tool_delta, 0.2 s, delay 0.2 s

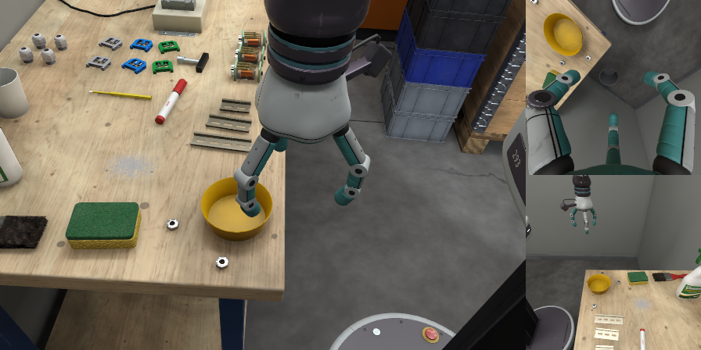R 42 295 272, 1 100 0, 18 0 -98, 85, tips 0 -52 123, 42 24 123, -42 24 123. Camera 544, 3 73 68, 100 -5 0

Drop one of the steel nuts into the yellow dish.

R465464578500499471466t500512497i482490488m518490488
